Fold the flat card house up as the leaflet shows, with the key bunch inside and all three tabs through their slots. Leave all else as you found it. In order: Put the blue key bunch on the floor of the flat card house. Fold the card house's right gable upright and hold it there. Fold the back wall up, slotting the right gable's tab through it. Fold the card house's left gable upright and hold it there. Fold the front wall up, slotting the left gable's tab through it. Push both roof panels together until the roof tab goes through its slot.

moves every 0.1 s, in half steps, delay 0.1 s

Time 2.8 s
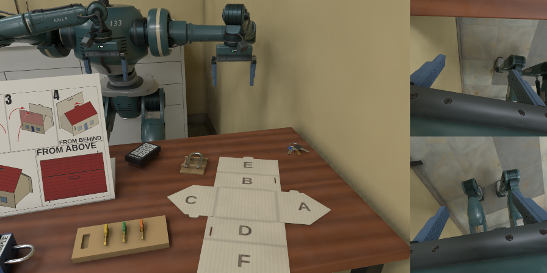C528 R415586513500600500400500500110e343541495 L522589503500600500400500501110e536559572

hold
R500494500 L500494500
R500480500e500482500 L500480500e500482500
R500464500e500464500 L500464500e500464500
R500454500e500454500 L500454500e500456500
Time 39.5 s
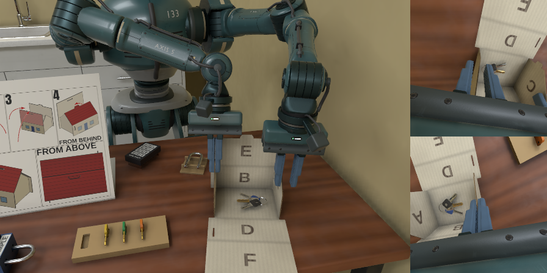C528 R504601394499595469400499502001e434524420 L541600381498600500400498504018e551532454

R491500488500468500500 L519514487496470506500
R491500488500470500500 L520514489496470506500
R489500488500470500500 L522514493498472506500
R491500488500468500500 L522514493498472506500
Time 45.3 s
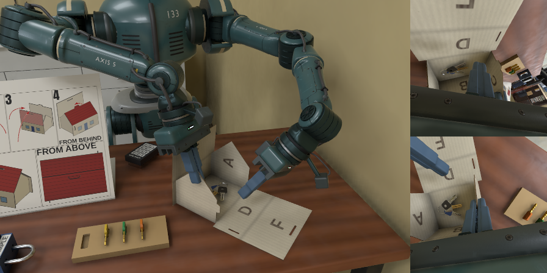C528 R496600385526595482444499417001e411528412 L519610385438579499447458426000e558550458

R494506504494500492500 L573508480493490474500e508476504
R494504502496500494500 L587506476493490470500e502472502
L585506478493490470500
L583508478492488468500
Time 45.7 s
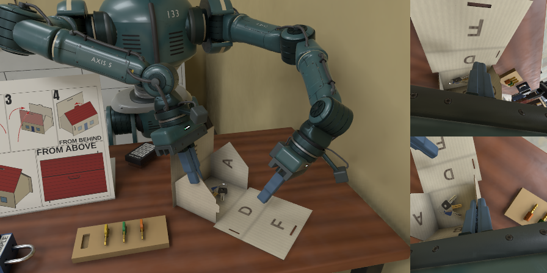C528 R495600385530593479444499417001e408528412 L531611381451587493445463425000e558546458

L585508480492488468500
R496498502498500496500 L585504478493488470500
R492494506494500490500 L579508480493490472500
R486492509489500486500 L550522490495494482500
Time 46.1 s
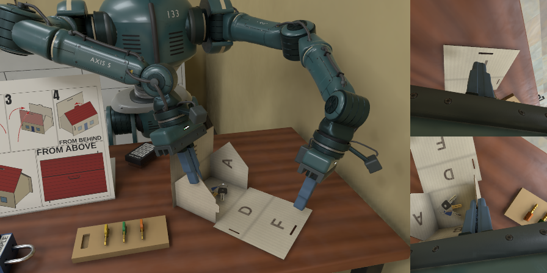C528 R494600385531593478444499417001e407527412 L550612377472595484445471422000e559544459

R484490509487500483500 L518534499
R486492509489500482500e460486504 L500530504502500500500
R488494509491498486500 L496518504502500502500
R492496506494498492500 L496508502
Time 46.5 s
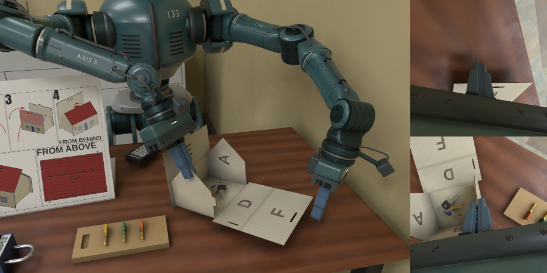C528 R491598387542586471444499417001e398525412 L557617376480596482444474421000e558547458

hold
hold
hold
hold
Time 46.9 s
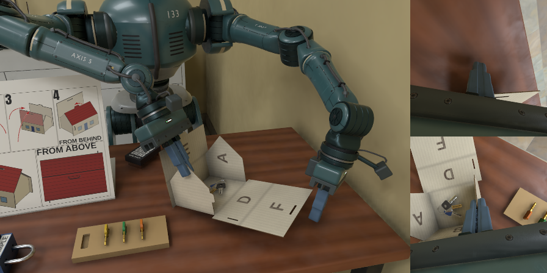C528 R490598388545584469444499417001e396525412 L556618376480596483445474421000e558547458

hold
hold
L500498500
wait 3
L490490508504502504500
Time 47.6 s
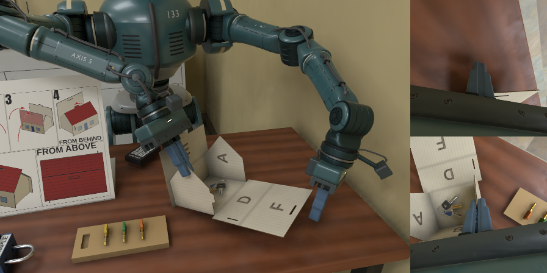C528 R490598388545584469444499417001e396525412 L556618376480596483445474421000e558547458

L479474515506504510500e504478500
R504502498502500502500 L477450515507504512500e508470502
R506504496504500506500 L481436515509504512500e506472508
R512506493509500512500 L475434517509504514500e508474506
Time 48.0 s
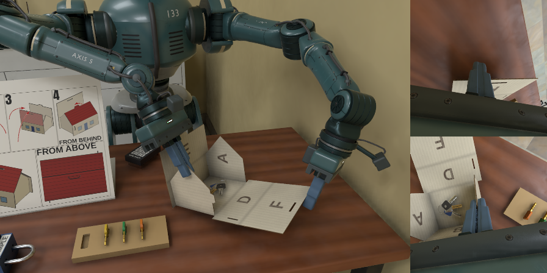C528 R491598388544585470444499417001e396524412 L552610379473595488444474421000e559543459

R516508489511500518500 L467440520511506514500e504476506
R516510489511500520500 L463454522513508517500e496486498
R514510491511502518500 L459464522515508521500e490498492
R510508494508502510500 L455466526515508523500e492496492
